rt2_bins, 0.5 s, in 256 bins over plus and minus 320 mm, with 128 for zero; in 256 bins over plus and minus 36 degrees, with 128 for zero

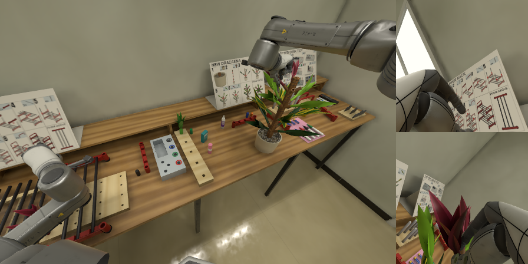R 843 -192 428, 29 -39 -87, 72 -51 47, 1, tips 17 38 134, 18 62 136, 7 49 68, -11 46 60. L 353 638 261, 34 64 -68, -15 -68 -72, 14, tips 15 -29 134, 17 -72 135, 7 -47 80, -11 -44 71. Base. Camera 135 21 712, 71 16 -69, 22 -98 0

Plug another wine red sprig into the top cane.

0 128 128 128 128 128 128 221 127 124 128 128 132 128 128 127 131 128 127 131 128 128 128 128 128 128 220 128 128 128 128 128 128 128 128 128 128 128 128 128 128 128
